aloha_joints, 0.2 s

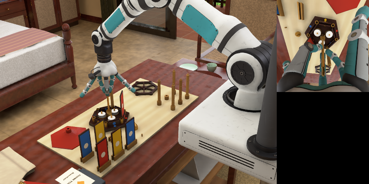R joints 6 57 74 0 50 38, 691 -72 164, 1 0 -100, 71 -70 0, 15, tips 0 -15 147, 109 -35 133, 9 13 146, -10 12 147, -112 -37 130. Torso joints 759. Base. Camera -240 844 875, 56 -68 -49, -78 -62 -4
[0.113, 0.989, 1.291, 0.006, 0.868, 0.662, 0.09, 0.000, -0.015, 0.147, 0.109, -0.035, 0.133, 0.009, 0.013, 0.146, -0.010, 0.012, 0.147, -0.112, -0.037, 0.130, 0.759, 0.000, 0.000, 0.000]

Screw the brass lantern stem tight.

[0.114, 0.990, 1.290, 0.008, 0.870, 0.215, 0.09, 0.000, -0.015, 0.147, 0.113, -0.036, 0.129, 0.009, 0.013, 0.146, -0.010, 0.012, 0.146, -0.113, -0.037, 0.129, 0.759, 0.000, 0.000, 0.000]
